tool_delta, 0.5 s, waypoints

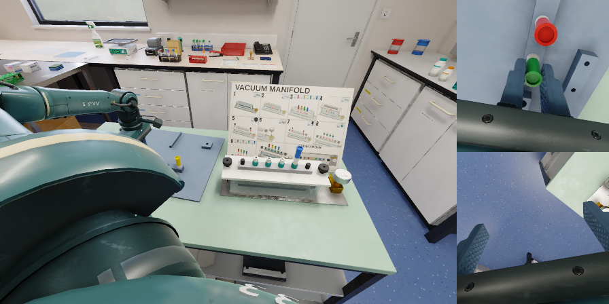R 356 70 71, 0 100 0, -68 0 74, 110. L -311 451 523, -1 100 0, -21 0 -98, 18. Base. Head 47 40. Camera 512, 0 64 77, 100 0 0

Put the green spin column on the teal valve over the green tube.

L525500435500500499482 B500500500 E499500
